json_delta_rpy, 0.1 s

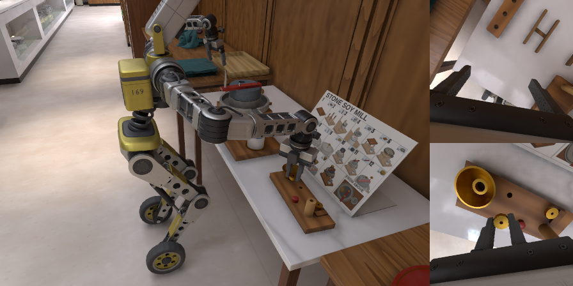R 390 -516 85, 0 0 -100, 55 -84 0, 25. L 385 301 252, 24 9 -97, 34 -94 0, 110. Base. Camera -108 -1144 697, 27 80 -54, 95 -31 1

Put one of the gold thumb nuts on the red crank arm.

{"right": {"position": {"x": -7.0, "y": 15.6, "z": 11.9}, "rotation": {"roll": -0.2, "pitch": 0.0, "yaw": 6.7}, "grip": 0.00}}
